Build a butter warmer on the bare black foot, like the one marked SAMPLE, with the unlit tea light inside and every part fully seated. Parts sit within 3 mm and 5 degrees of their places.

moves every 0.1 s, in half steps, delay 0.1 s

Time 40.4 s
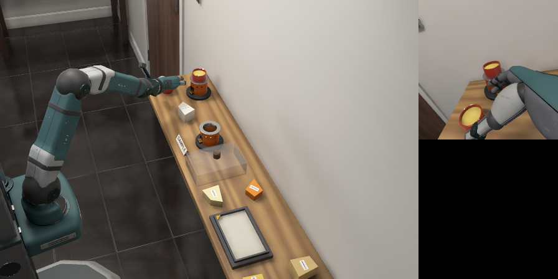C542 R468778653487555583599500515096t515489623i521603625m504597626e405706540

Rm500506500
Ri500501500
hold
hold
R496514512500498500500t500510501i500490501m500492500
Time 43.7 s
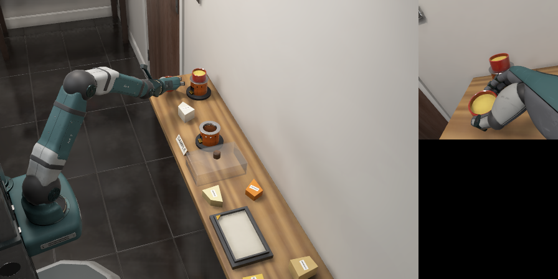C542 R469782658486554583599500516053t515511625i521579625m504580625e408711547

R547456411500514500500
R550466408500516500500
R551472407498516501500
R553476406498516501500
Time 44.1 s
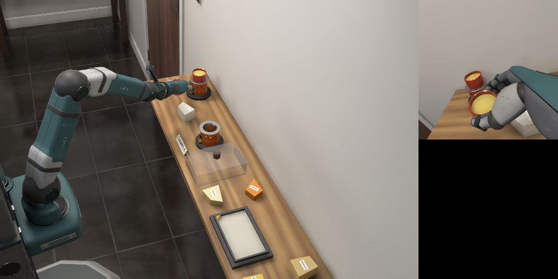C542 R479774639496554584600500505053t515511625i521579625m504580625e406703535

R553478404500518500500
R552482403500518500500
R552484403500518500500
R555486404498518501500
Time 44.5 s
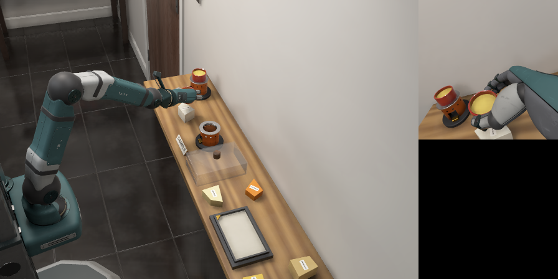C542 R490769620506554584600500492053t515511625i521579625m504580625e404698525

R555486404498520501500
R554486402500520500500
R552488403500520500500
R550490410500518500500
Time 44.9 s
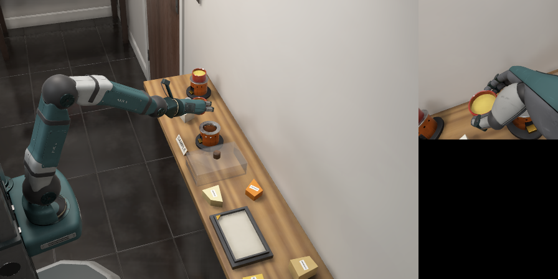C542 R503766597519554582597500477053t515511625i521579625m504580625e402695516

R544498420498516501500
R532508442500512500500
R521514463500508500500
R512514481
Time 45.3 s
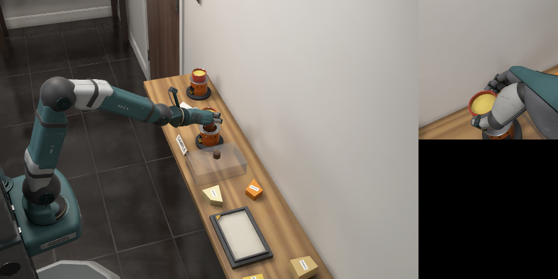C542 R510767585526555580595501468053t515511625i521579625m504580625e403695513

R507506489
R502502495
hold
R499500498500500500500
hold
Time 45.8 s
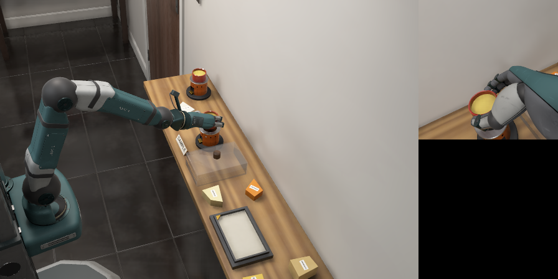C542 R510768583527555579595501467053t515511625i521579625m504580625e403695513

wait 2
R500502500498500501500
R502506499496500501500
R502512499
R500514500
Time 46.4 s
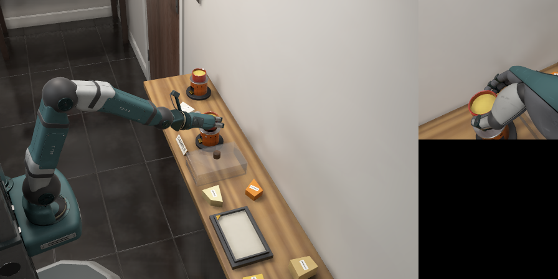C542 R511769583526556578595501468053t515511625i521579625m504580625e403695513

R500514500500500500500
R500514500
R500514500
R500512500
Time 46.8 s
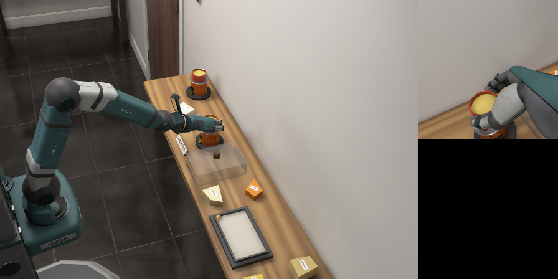C542 R511773583526556578595501468053t515511625i521579625m504580625e405696514

R498508501
hold
hold
hold
Rt500511499i499493499m500496499
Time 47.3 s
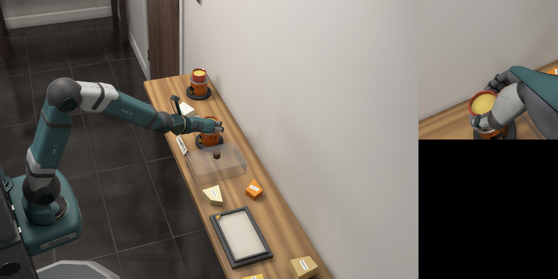C542 R511774583526556578595501468056t515510625i521581625m504581625e406696515

Rt500504500i500498500m500499500
Rt500499500i500501500m500501500
Rt500497500i500503500m500503500
Rt500495500i500505500m500505500
Rt500492500i500510500m500509500
Rt500495500i500507500m500507500
Rm500504500
R499498498
